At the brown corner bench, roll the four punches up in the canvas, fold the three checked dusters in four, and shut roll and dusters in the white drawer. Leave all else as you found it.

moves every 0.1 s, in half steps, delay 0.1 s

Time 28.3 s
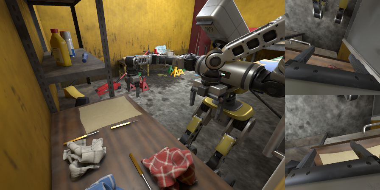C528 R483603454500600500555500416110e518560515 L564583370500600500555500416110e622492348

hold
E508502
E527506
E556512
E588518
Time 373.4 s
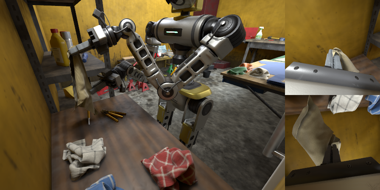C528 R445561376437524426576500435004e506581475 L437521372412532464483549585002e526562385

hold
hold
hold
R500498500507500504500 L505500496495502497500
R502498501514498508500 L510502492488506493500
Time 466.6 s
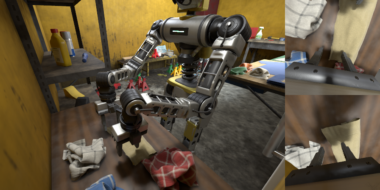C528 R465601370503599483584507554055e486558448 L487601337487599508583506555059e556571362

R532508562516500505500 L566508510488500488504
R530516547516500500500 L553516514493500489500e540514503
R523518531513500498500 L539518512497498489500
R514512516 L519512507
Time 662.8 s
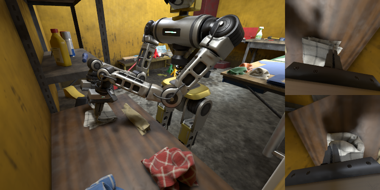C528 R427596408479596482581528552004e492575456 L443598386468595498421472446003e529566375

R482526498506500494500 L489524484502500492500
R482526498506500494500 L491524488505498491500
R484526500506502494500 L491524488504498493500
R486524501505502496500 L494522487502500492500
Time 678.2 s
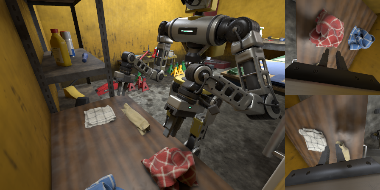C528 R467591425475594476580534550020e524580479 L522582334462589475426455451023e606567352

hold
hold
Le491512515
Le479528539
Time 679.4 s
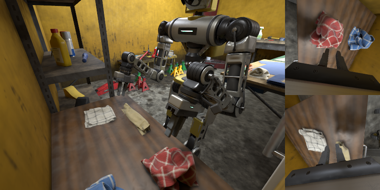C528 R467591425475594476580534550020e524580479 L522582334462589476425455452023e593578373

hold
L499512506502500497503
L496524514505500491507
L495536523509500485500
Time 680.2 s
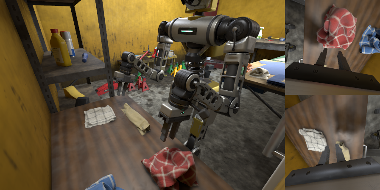C528 R467591425475594476580534550020e524580479 L521592340477596484420472447034e589579374

L500534512509500485503e486500503
L499532509507500488500
L498528508506500490500
L499526506506500490500
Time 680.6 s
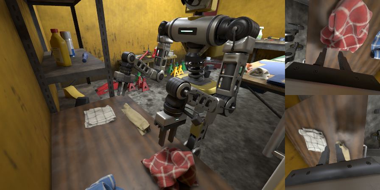C528 R467591425475594476580534550020e524580479 L520600343488599492417486446037e585578375

L500524504507500488500
L501518503505500491500
L500510500505500496500
L500506500504500498500
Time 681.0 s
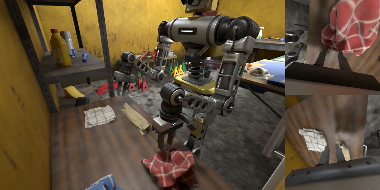C528 R467591425475594476580534550020e524580479 L520605344495600496417494445037e583578375

hold
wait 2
L500502500
L500508500
L502512501499500497500
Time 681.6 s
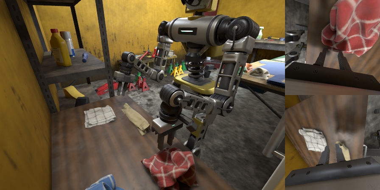C528 R467591425475594476580534550020e524580479 L520605344495600497417494445037e583578375

L501514503500502496500
L499514502502502497500
L499514502
L500512500501500498500
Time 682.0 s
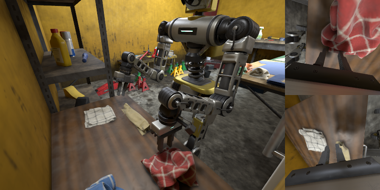C528 R467591425475594476580534550020e524580479 L520608344498600498416497446037e583578375

L500510500
hold
L502502501
hold
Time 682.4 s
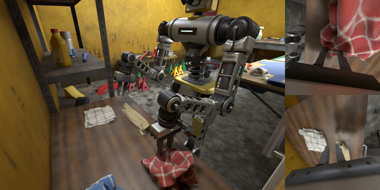C528 R467591425475594476580534550020e524580479 L520610344498600498416498446037e583578375

hold
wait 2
L500502500
L500506500
L500508500
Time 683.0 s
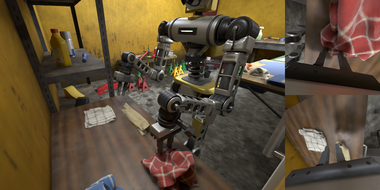C528 R467591425475594476580534550020e524580479 L520610344498600498416498446037e583578375

L500506500
L500506500
L498506499
L500508500
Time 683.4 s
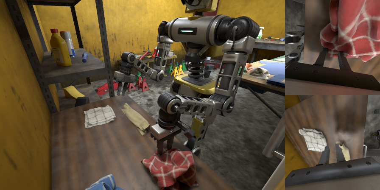C528 R467591425475594476580534550020e524580479 L520612344498600498416497446037e583578375

L500508500500500500496
L502508501
L502508501501500498494
L503506502
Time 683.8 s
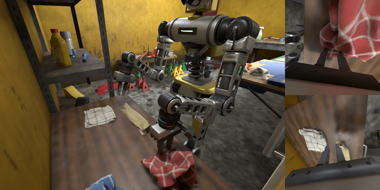C528 R467591425475594476580534550020e524580479 L520612344498600498416497446028e583578375

L505506503501500498496
L505508503
L505508503501500498495
L507508504
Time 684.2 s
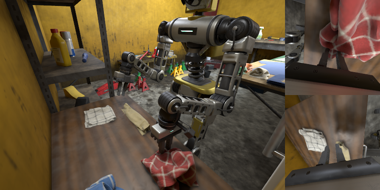C528 R467591425475594476580534550020e524580479 L520612344498600498416497446020e584578375

L507508504501500498494
L507508504
L507508504501500498495
hold
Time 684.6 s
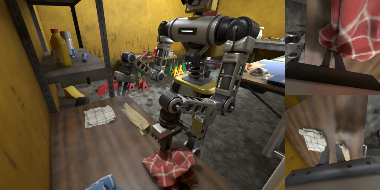C528 R467591425475594476580534550020e524580479 L521612345497600498416496446009e584578376

L505508503502500497497
L507508504
L507508504501500498495
hold
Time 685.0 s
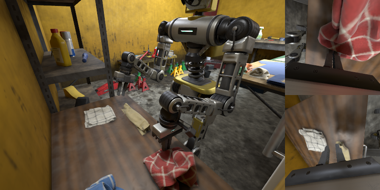C528 R467591425475594476580534550020e524580479 L522611345498600498416497446003e585578376

L505508503
hold
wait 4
L501502503500498500500
R498498499499502502500 L499494506501494503500
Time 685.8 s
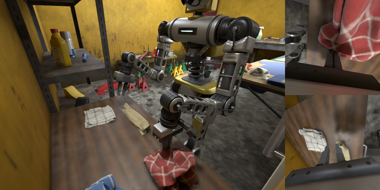C528 R467591425475594476580534550020e524580479 L522611345497600498416497446003e585579376

R499494497498504503500 L493484507500492507500
R499494497497506505500 L487474506498490511500
R499494497497506505500 L487470506498490511500
R499492497498504503503 L487468506500490512500
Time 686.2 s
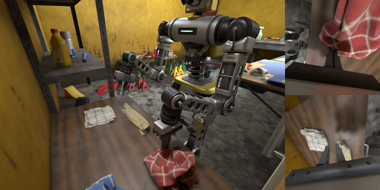C528 R466590425472593476580536547020e525580479 L521608347493600497419493441002e585579378

R499492497498504503500 L485468505499488513500
R500492496497506505500 L486468503499486513500
R501490494491506504500 L487466502502480513500
R500488493486506503500 L486464501504474516500
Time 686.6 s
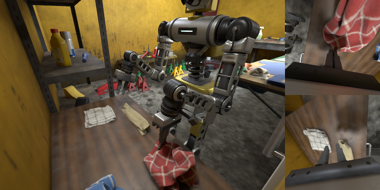C528 R466588424468591475581540543023e526580478 L518601348484599495426485434002e584579380

R500490493486506503500 L484464500506472518500
R502488492485504502500e508502510 L484464500506470518500
R502486492486504501500e505502510 L483460497504470516500
R501486494487506502503 L482458496503470518500
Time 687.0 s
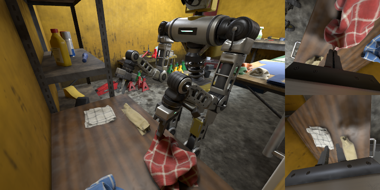C528 R467585422465587466582546534023e529581480 L514592348471596494447479418002e579579385

R502486489485506502500 L482460496505470519500
R502486489485506502500e508502510 L484460495506470518500e474496524
R502486489485506502500e507502511 L484458495506470518500e470494522
R504486490485504502500 L483458494506470518500
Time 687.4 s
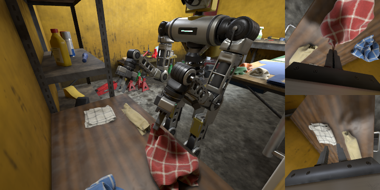C528 R467582420462582458582551525026e531581481 L510583347460591490470476408002e574578389

R504484490485504502500 L484458492504470517500e482494506
R504484490486506503500e508502510 L483460494504470516500e490496496
R504486490486506503500e502502515 L483460494505470519500e488496500
R504488490485506502503e502502515 L484460495505472519500e488496500
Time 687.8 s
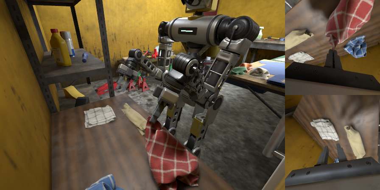C528 R468579418458576451582555516026e533582483 L506574345452586483495477403003e570577390

R505488489484504500500e507500507 L486460496510474518500e488494493
R505488489485502498500 L488462497513474517500e486492489
R505488489486500496500 L488464497517476518500e478490498
R505490489485498493500e498500508 L487466499522478518500e469486505
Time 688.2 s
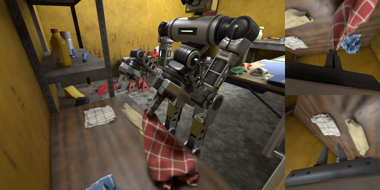C528 R469576416458571443583556508029e535582483 L503565344444580479517486403003e567575389

R505490489485498493500 L487464499523480516500e472486499
R505490489485498493500 L488466500523480516500e480488490
R506488487485498493500 L489466498523480516500e485490486
R505490489485498493503 L488466497522478518500e488492485
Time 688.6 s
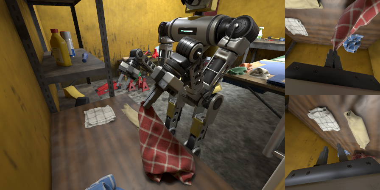C528 R470574413462566435585552503029e536582484 L501557344437576483533506406003e562573388

R505490489485498493500e502500504 L487466499522478518500e489492487
R505490489485498493500e498500511 L489464498523480516500e488490488
R505490489485498493500e502500508 L489464498523480516500e488490488
R505490489485498493500e506502501 L488466497522480518500e490494489
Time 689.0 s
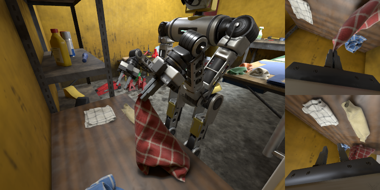C528 R471571411466561428588548499032e536582485 L498551344431571485545524414003e560571385

R506490487485498493500e505502503 L489466498520478517500e492494490
R506490487485500493500e502502508 L489464498522478518500e490492489
R505490489485500493500 L489464498522480518500e490492489
R507490488484498492500 L489466498523480516500e491492488
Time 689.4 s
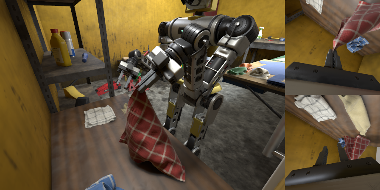C528 R472569408469553421590543494032e537582485 L496542343424563484554547430002e557569382

R506490487484498492500 L489464498523478516500e491490488
R505492489485498493500 L488462500523478516500e492490490
R506492487486496492500e501500503 L488462500523480516500e488488488
R507492488487496490500e490500508 L487462502526482516500e484486488
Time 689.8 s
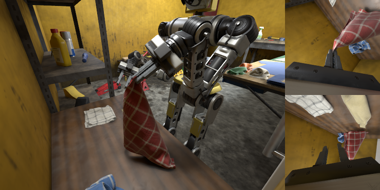C528 R473567405474545415593537491032e538582485 L493534343420557482557564448002e555567380

R506492487488496488500e483502513 L487464502527484514500e474480496
R507492488488496485500e486500508 L488462504528486512500e473478498
R507492488489496484500e493498496 L487460506529484513500e477478491
R507492488489494484500e497498489 L487460506529484513500e482480487
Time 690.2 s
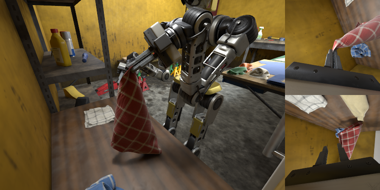C528 R475565403481539410596526491032e536582486 L490525344416552483555578470002e550562378

R506494487488494485500 L487462506528484512500e484480488
R506494487489496487500 L487460506528484512500e484480488
R507492485489496487500 L486460508529486513500e484478488
R507492485488494485500 L486460508529486513500e483478490
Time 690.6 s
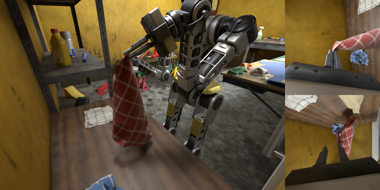C528 R476564400488533406599514493032e536582484 L487517345414547483549587495002e546558376

R506492487488494485500e491500504 L486458508529484513500e483478490
R506494490491496485500e483500516 L487460511528484512500e485478491
R505496491491498488500e488500512 L489468507522488511500e488482493
R505496491494498491500 L492476505516492508500e491488495
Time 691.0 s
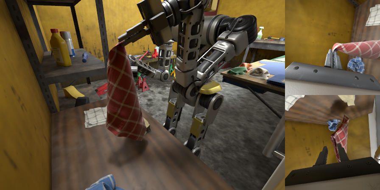C528 R478562397495526404600503495032e533582485 L484508347411543483540590519002e543553374

R503498495498498496500 L496486502509496505500e495492497
hold
hold
hold
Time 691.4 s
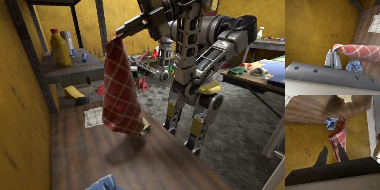C528 R478562396497524403600500496032e533582485 L484505347411541483537590525002e542552373

hold
hold
hold
hold
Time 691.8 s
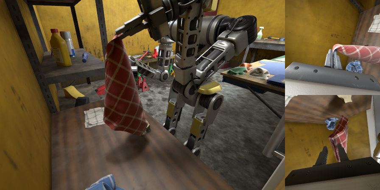C528 R478562396496524403600500496032e533582485 L484505348411541483537590525002e542552373

hold
hold
R498502499
hold
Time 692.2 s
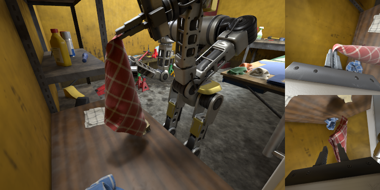C528 R478562396496524403600500496032e533582485 L484506348411541483537590525002e542552373

R500500500
hold
hold
hold
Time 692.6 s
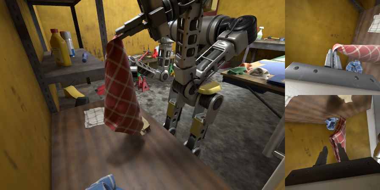C528 R478562396496524403600500496032e533582485 L484506348410541483537590525002e542552373

hold
hold
hold
hold
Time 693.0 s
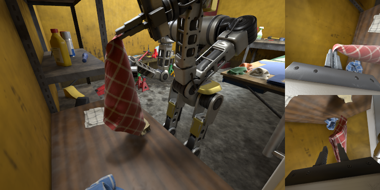C528 R478562396496524403600500496032e533582485 L484506348410541483537590525002e542552373

hold
hold
hold
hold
